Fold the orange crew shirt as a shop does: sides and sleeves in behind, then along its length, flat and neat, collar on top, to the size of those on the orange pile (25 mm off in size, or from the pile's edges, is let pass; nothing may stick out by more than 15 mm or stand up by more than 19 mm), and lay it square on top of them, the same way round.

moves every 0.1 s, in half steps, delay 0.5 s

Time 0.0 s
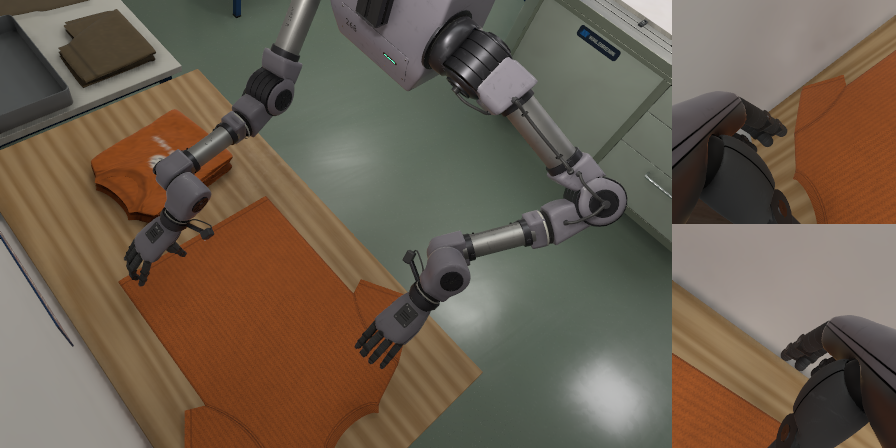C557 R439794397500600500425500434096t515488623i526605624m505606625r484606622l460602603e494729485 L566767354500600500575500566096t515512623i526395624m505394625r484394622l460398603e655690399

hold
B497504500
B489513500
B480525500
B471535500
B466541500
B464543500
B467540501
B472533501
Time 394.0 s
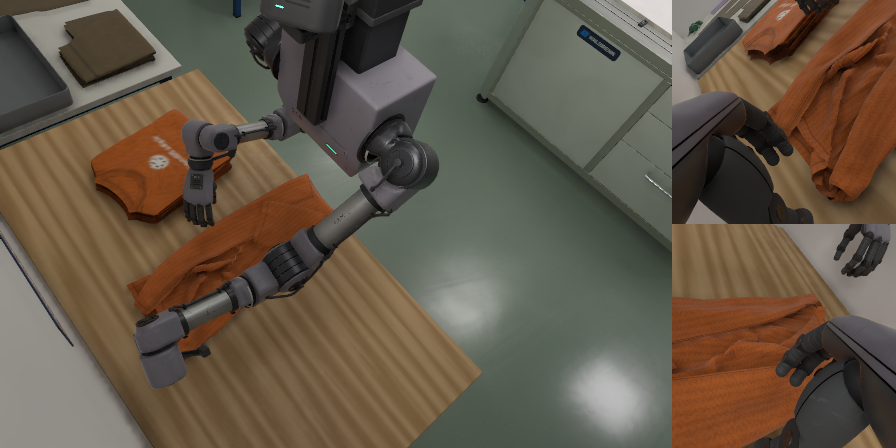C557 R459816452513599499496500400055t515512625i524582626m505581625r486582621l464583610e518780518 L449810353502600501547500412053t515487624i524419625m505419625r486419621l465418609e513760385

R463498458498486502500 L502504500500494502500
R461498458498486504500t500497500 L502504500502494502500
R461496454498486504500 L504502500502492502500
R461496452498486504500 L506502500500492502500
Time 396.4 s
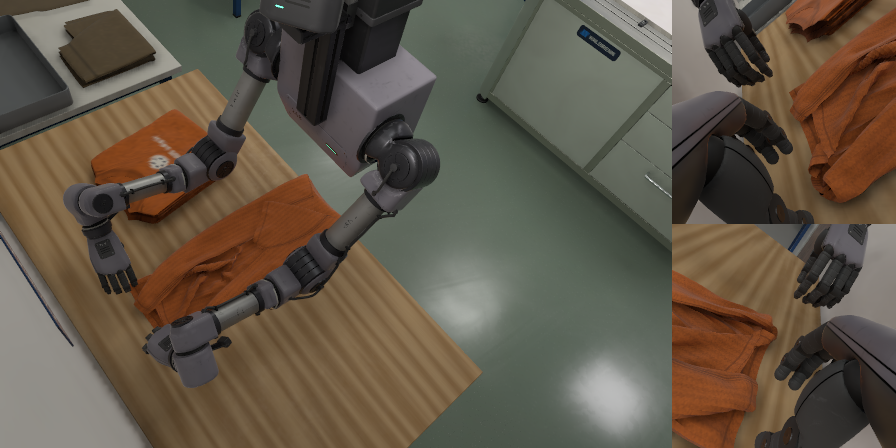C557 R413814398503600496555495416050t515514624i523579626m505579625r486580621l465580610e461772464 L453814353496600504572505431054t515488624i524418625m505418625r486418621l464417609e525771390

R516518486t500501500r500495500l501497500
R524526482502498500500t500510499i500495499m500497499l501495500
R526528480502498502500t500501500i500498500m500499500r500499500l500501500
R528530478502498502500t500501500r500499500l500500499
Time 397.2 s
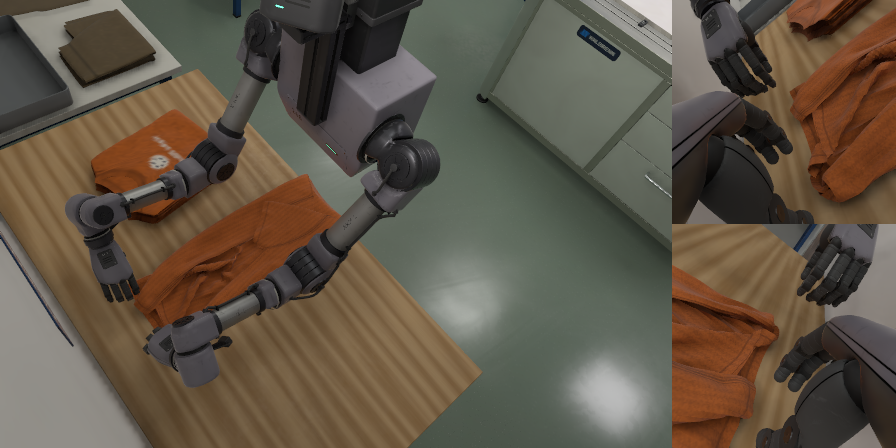C557 R417819394502600497556496417041t515520624i523575625m505576625r487576621l466577610e464771461 L453814353496600504573505431054t515488624i524418625m505418625r486418621l464417609e525771390

R518522486500498502500i500501500
R510522492l500499500
R504522498l500499500
R500526500500500500500
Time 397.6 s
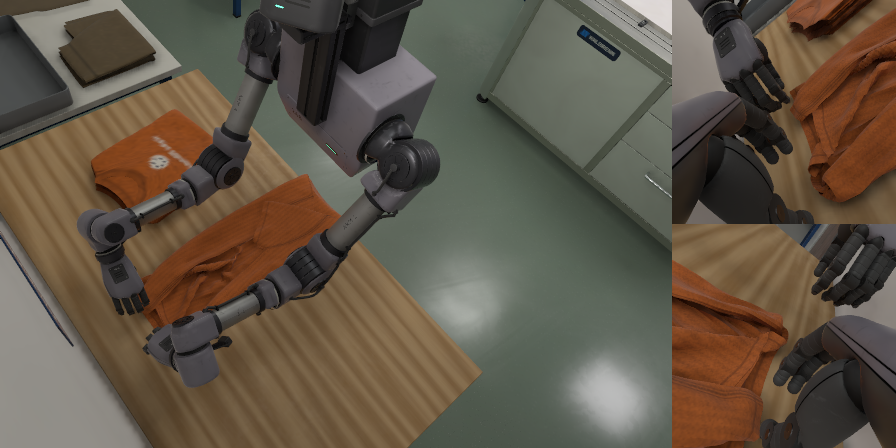C557 R423825389502600498557498418036t515523624i523573625m505574625r487575621l465578609e467771458 L454814353496600504573505431054t515488624i524418625m505418625r486418621l464417609e525771390

R498530500
R498528500
R500524500
R502514502
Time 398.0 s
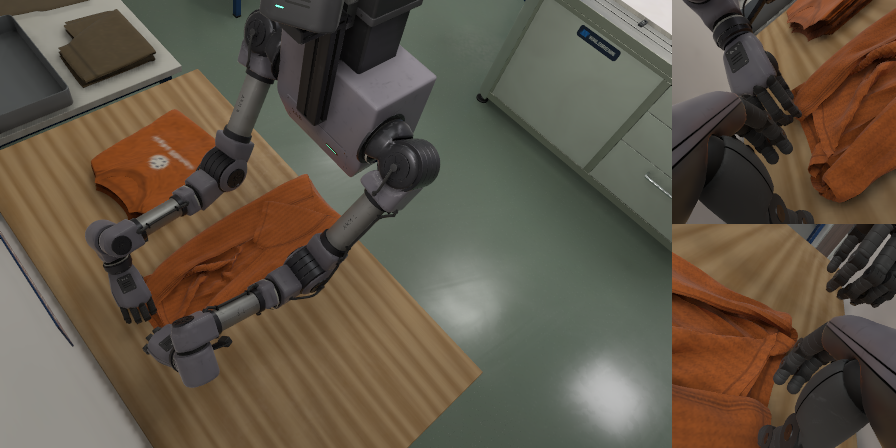C557 R426831387501600499558499418039t515520624i523574625m505574625r487575621l466576609e469770455 L454814353496600504573505431054t515488624i524418625m505418625r486418621l464417609e525771390

hold
R500500500
hold
hold
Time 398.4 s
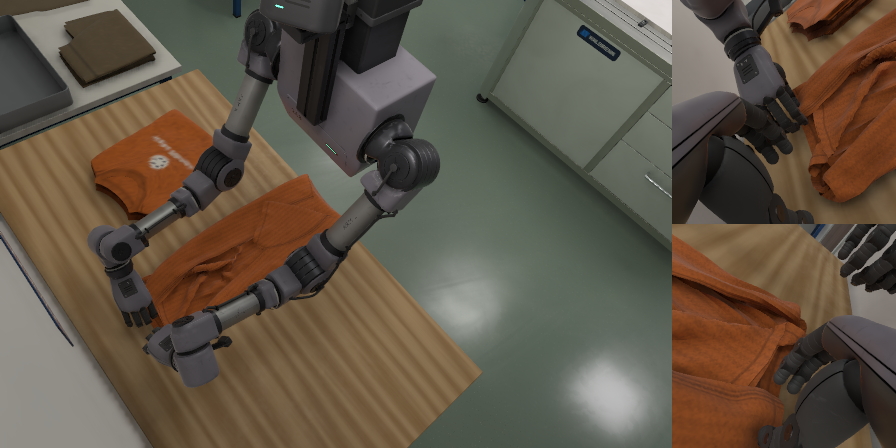C557 R426837387501600499558499418039t515520624i523574625m505574625r487575621l466575609e468769455 L453814353496600504573505431054t515488624i524418625m505418625r486418621l464417609e525771390

hold
Rt500504500i500497500m500496500r500497500l501496500
Rt500505500i500495500m500495500r500495500l501495500
Rt500505500m500495500l501495500
Rt500505500i500495500m500495500r500495500l501495500
Rt500504500i500495500m500495500r500496500l501495500
Rt500504500i500495500m500494500r500496500l501495500
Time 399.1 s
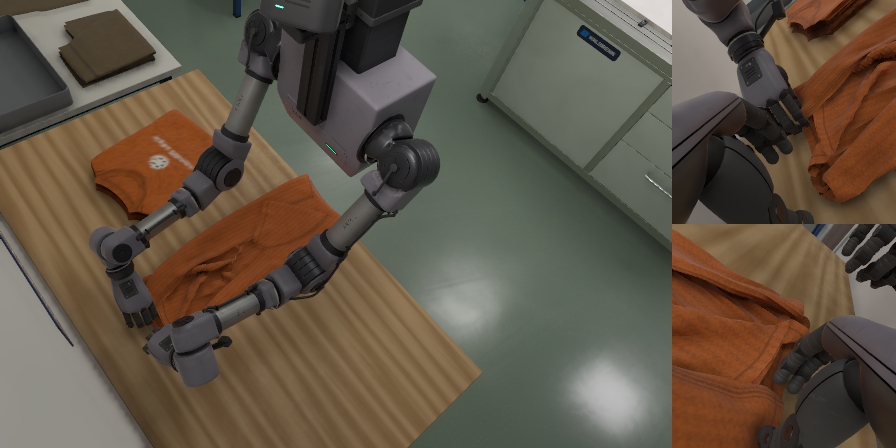C557 R426838387501600499558499418038t515520624i523574625m505573626r487574621l466574609e467769455 L454814353496600504573505431054t515488624i524418625m505418625r486418621l464417609e525771390

Rt500504500i500495500m500494500r500496500l501495500
Rt500505500i500495500m500494500r500496500l501495500
Rt500505500i500495500m500494500r500496500l501496500
Rt500505500i500495500m500494500r500495500l501495500
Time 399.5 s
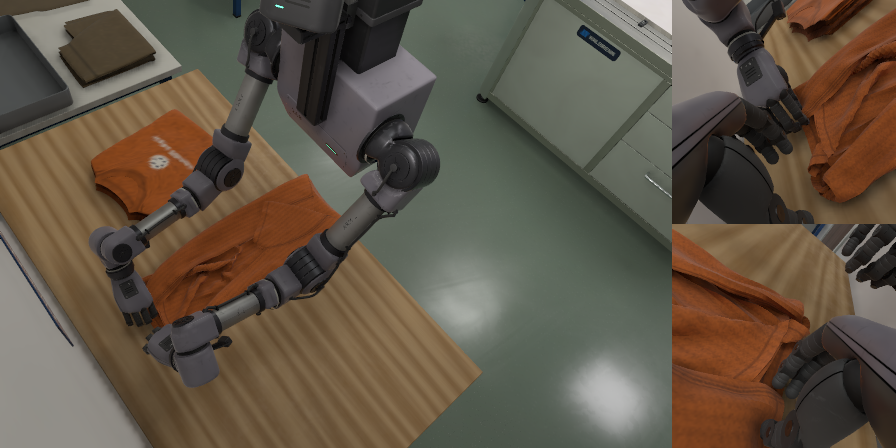C557 R426838387501600499558499418026t515526624i522567625m505567626r487568621l468568609e467769455 L454814353496600504573505431054t515488624i524418625m505418625r486418621l464417609e525771390

Rt500505500i500495500m500494500r500496500l501495500
Rt500505500i500495500m500494500r500495500l501495500
Rt500505500i499495500m500494500r500495500l501495500
Rt500505500i499494500m500494500r500495500l501495500
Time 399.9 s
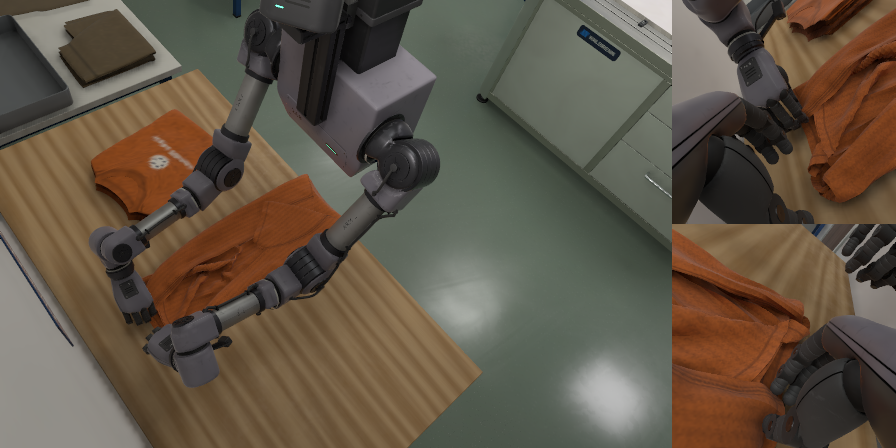C557 R426838387501600499558499418014t515531625i522561625m505559626r488563621l469561609e467769455 L454814353496600504573505431054t515488624i524418625m505418625r486418621l464417609e525771390

Rt500506500i499494500m500494500r500495500l501495500
Rt500506500i499494499r500495500l501495500
Rt500508499i499494498m500498499r500495500l501496500
Rr500495500
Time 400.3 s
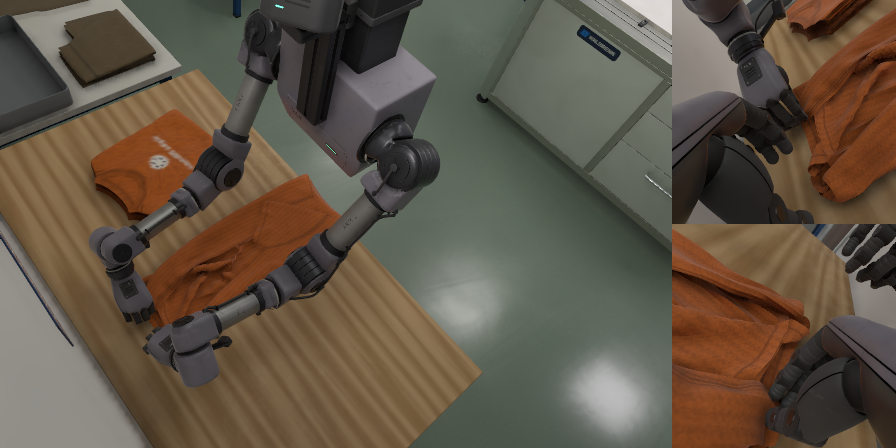C557 R426838387501600499558499418002t515537625i521555626m505552626r488558622l470556609e467769455 L454814353496600504573505431054t515488624i524418625m505418625r486418621l464417609e525771390

Rt502515495i499491497m500496498r500495500
Rt503524490i499485494m500493496
Rt504531485i499483492m500490495
Rm500490494
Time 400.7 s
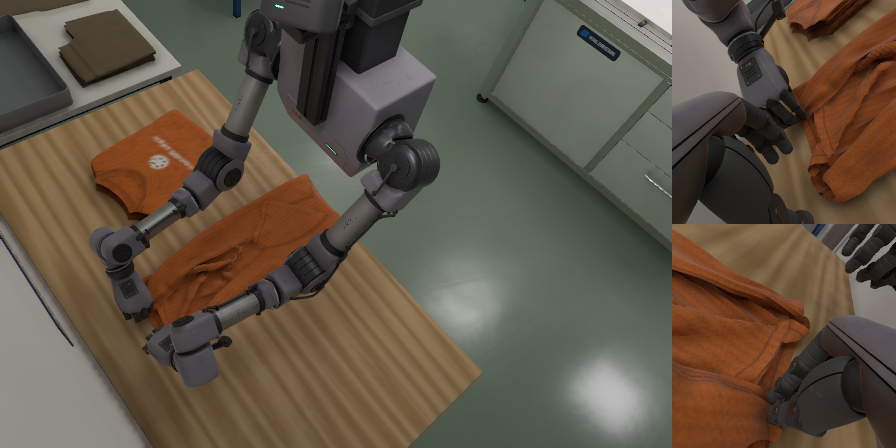C557 R426838387501600499558499418000t514539626i521552626m505547626r489551622l471550610e467769455 L454814353496600504573505431054t515488624i524418625m505418625r486418621l464417609e525771390

Rt505528486
hold
hold
hold
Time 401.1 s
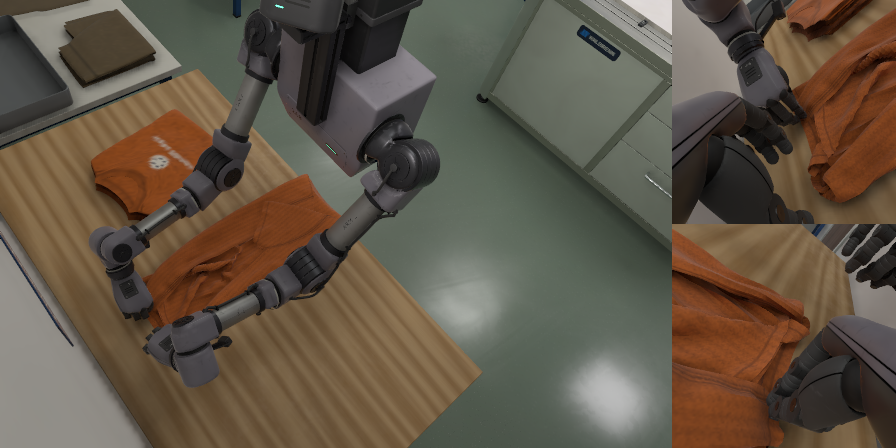C557 R426838387501600499558499418000t513544624i521550625m505548626r489547622l472548609e467769455 L454814353496600504573505431054t515488624i524418625m505418625r486418621l464417609e525771390

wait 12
R498490502
R496480504
R496478504
R496478506
R494480510
R490482518
R486480526t502499500i500501500m500502499r500504500l499504500
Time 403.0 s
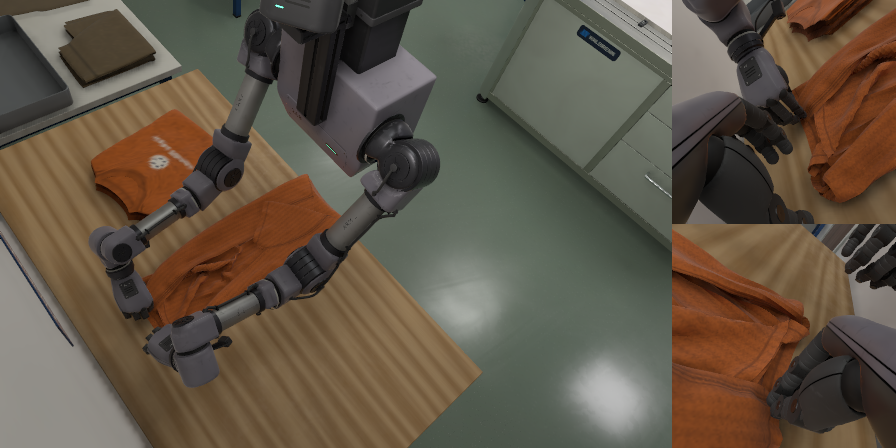C557 R426837387501600499558498418000t513545624i521550625m505549626r489547622l472548609e468769455 L454814353496600504573505431054t515488624i524418625m505418625r486418621l464417609e525771390

R484480530
R484482528
R488484520t502511496i499494497m500498498l500501500
R494490512t501507498i500495498m500498499
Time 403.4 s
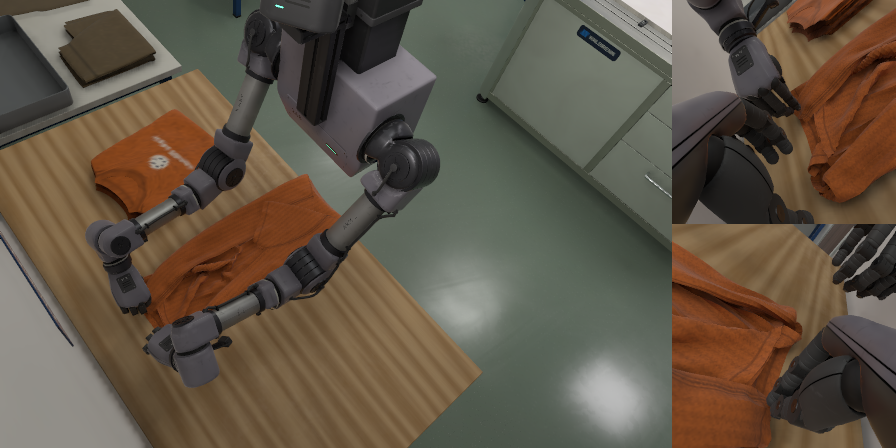C557 R425832388500600499558499418000t513545624i521550625m505549626r489547622l472548609e468771457 L454814353496600504573505431054t515488624i524418625m505418625r486418621l464417609e525771390

Rt501504499i500497499m500499500
Rm500499500
R500500500i500497499
Rt500503499
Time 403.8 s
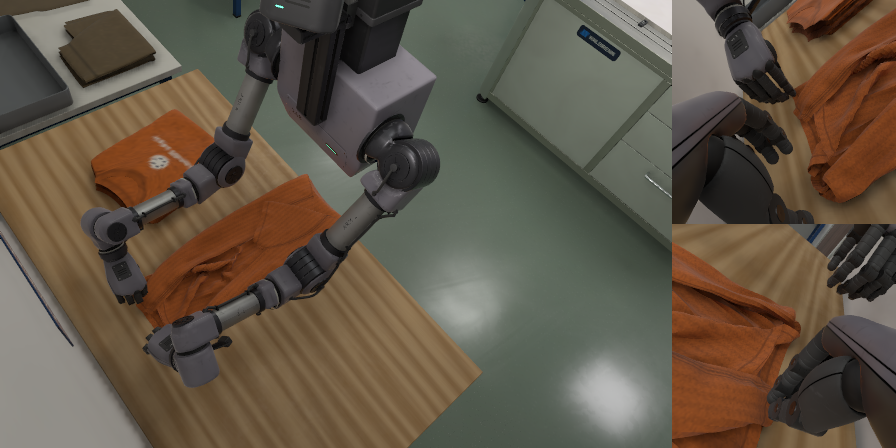C557 R421827395500600498558498418000t515542624i521552626m505551626r489550622l471552609e467773461 L454814353496600504573505431054t515488624i524418625m505418625r486418621l464417609e525771390

Ri500498499
hold
hold
Ri500497499
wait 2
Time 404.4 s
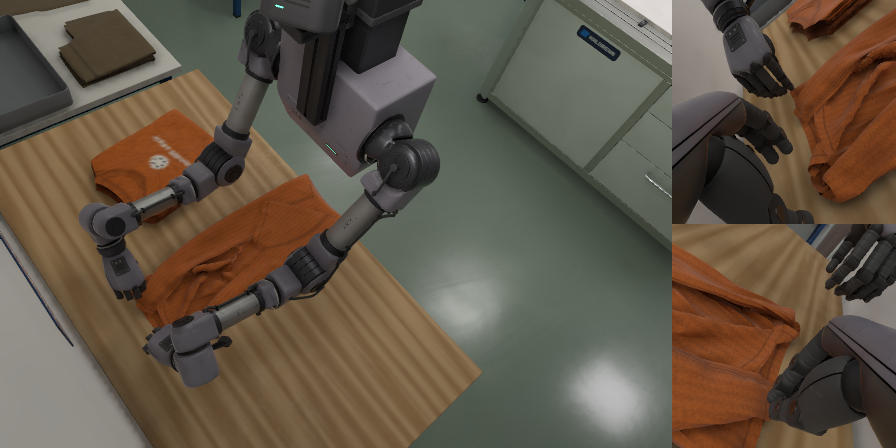C557 R421826396501600499558499418000t514543624i521552626m505551626r489550622l471552609e467773462 L454814353496600504573505431054t515488624i524418625m505418625r486418621l464417609e525771390

hold
hold
Rt501503498
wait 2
R502502496t500502499i500499499m500500499r500502500l500501500
R506504492t500493501i501508502m500509501r499510501l499507501
R510504490t500480501i502520502m500520501r499517501l496517501
R512506488t500474500i502522500m500523500r498519500l496520500
R512506488t500480500i502518499m500516499r499512499
R512506486502500500500t500490499i501509498m500509499r499510499l498508499
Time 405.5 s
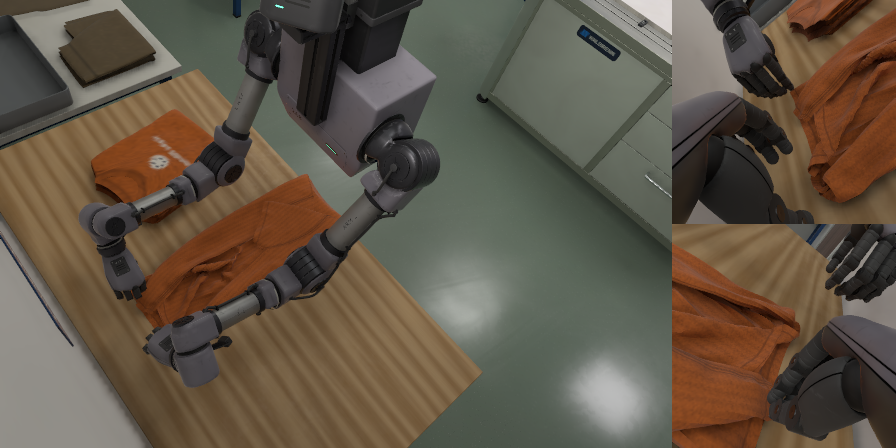C557 R421827396501600499558499418000t514542624i521552625m505550625r489551622l471552609e467773462 L453814353496600504573505431054t515488624i524418625m505418625r486418621l464417609e525771390

R514506486r499506500l499505499
R514506486
R512506486500500502500t501501500i500499500r500502500
R512506486t501501501l500501500
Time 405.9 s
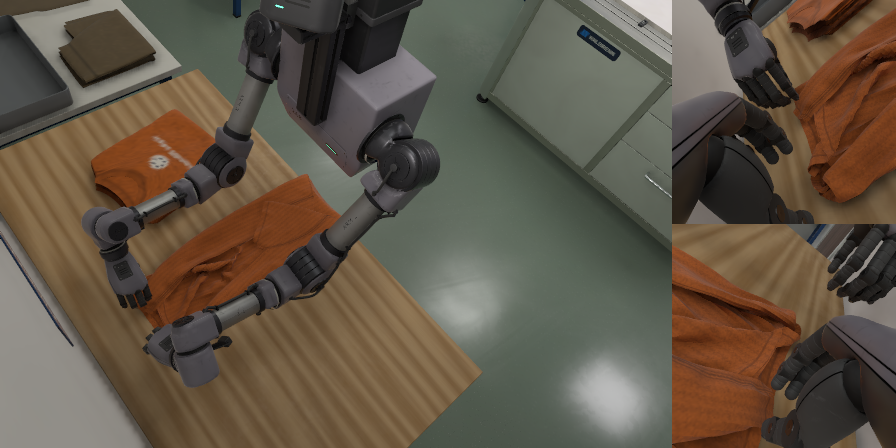C557 R423828393501600499558499418034t514522624i523571626m505571626r487569622l467570610e469773460 L454814353496600504573505431054t515488624i524418625m505418625r486418621l464417609e525771390

R510506490
R506506492
R504510496
R502512498
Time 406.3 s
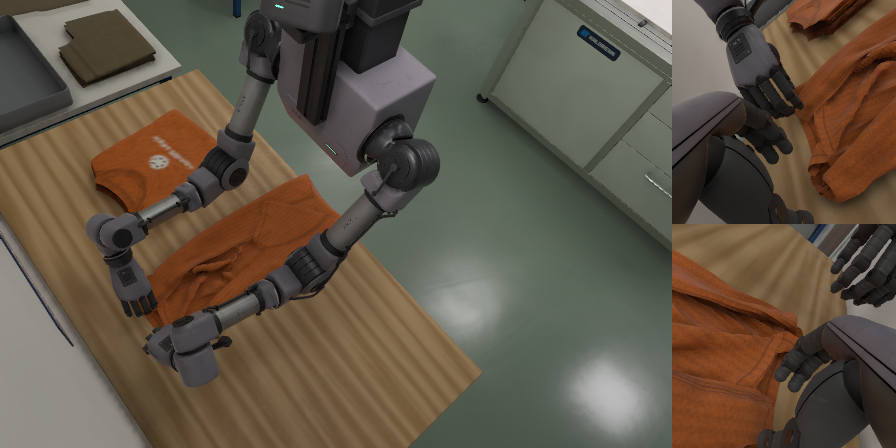C557 R426829390500600500558500418045t514517624i523577625m505576625r487576622l466577609e471772457 L454814353496600504573505431054t515488624i524418625m505418625r486418621l464417609e525771390

R500518500
R500522500
R500524500
R500524500
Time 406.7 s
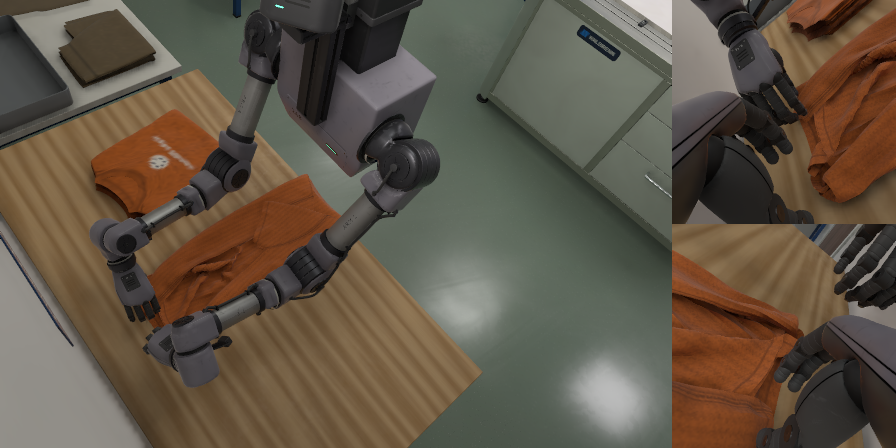C557 R428831388500600500558500418044t515517625i523576625m505577625r487577622l466577609e472771456 L454814353496600504573505431054t515488624i524418625m505418625r486418621l464417609e525771390

R500520502
R500516502
R500510500
hold
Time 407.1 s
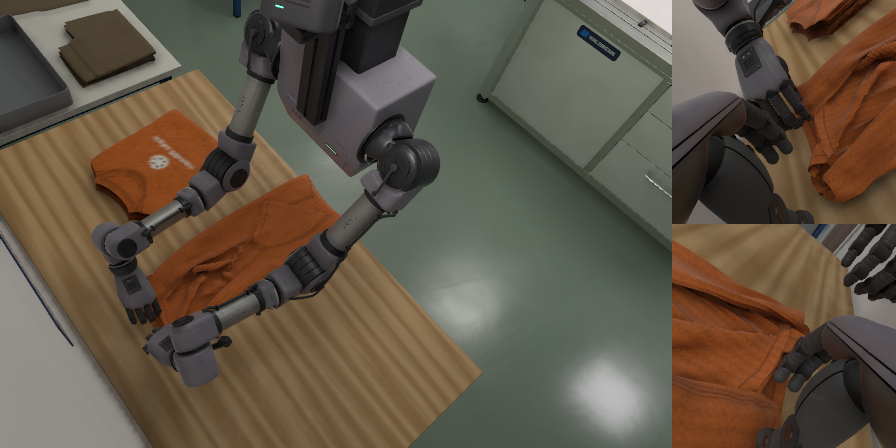C557 R428835388500600500558500418044t515518625i523576625m505577625r487577622l466577609e471771456 L454814353496600504573505431054t515488624i524418625m505418625r486418621l464417609e525771390

hold
hold
Rt499504500i500497500m500497500r500497500l501495500
Rt499505500i500495500m500495500r500495500l501494500
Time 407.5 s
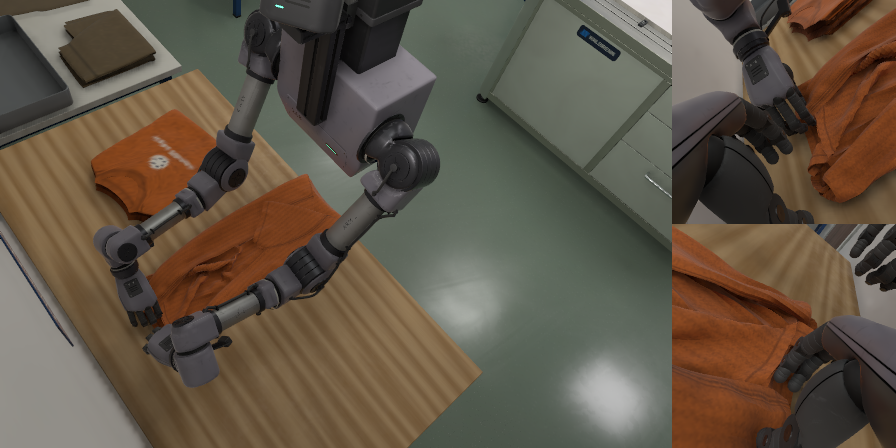C557 R428839388500600500558500418044t515518625i523576625m505577625r487577622l466577609e470771456 L453814353496600504573505431054t515488624i524418625m505418625r486418621l464417609e525771390

Rl501494500
Rt500505500i500496500m500495500r500495500l501495500
Rt500505500i500496500m500495500r500495500l501495500
Rt500506499i500496500m500495500r500495500l501495500
Rt500506499i500496500m500495500r500495500l501496500
Rt500506499i500496500m500495500r500495500l501496500
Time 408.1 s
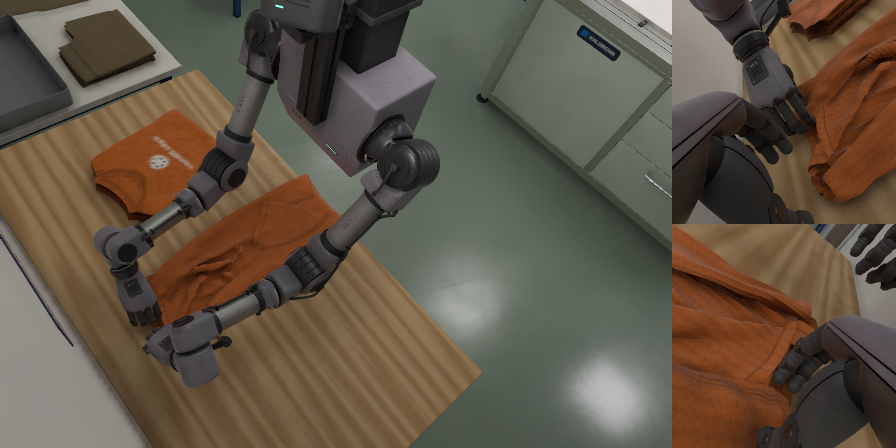C557 R428839388500600500558500418038t515520625i523573625m505573625r487573622l467572609e470771456 L453814353496600504572505431054t515488624i524418625m505418625r486418621l464417609e525771390

Ri500496500m500495500r500495500l501496500
Rt500504500i500495500m500495500r500495500l501496500
Rt500504500i500495500m500495500r500495500l501496500
Rt500504500i500495500m500495500r500495500l501496500
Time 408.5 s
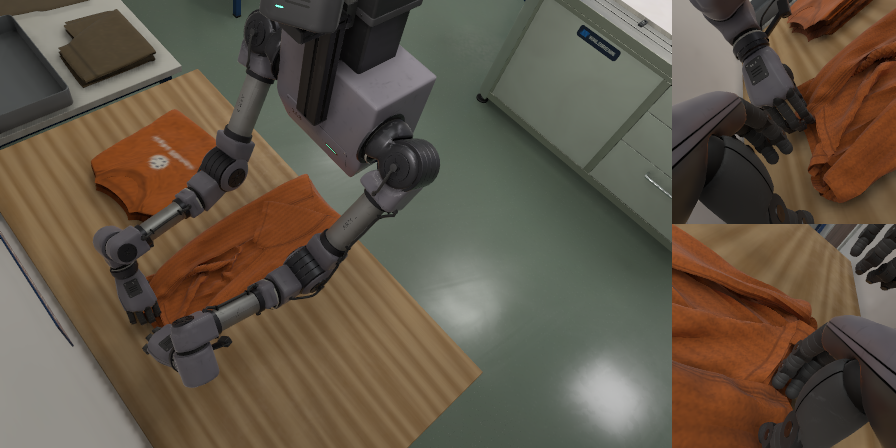C557 R427839388500600500558500418030t515523625i522568625m505568625r487568622l468567609e470771456 L453814353496600504573505431054t515488624i524418625m505418625r486418621l464417609e525771390

Rt500505500i500495500m500495500r500495500l501496500
Rt500506500i500495500m500495500r500495500l501496500
Rt500506500i500495500m500495500r500495500l501496500
Rt500506500i499495500m500495500r500495500l501496500
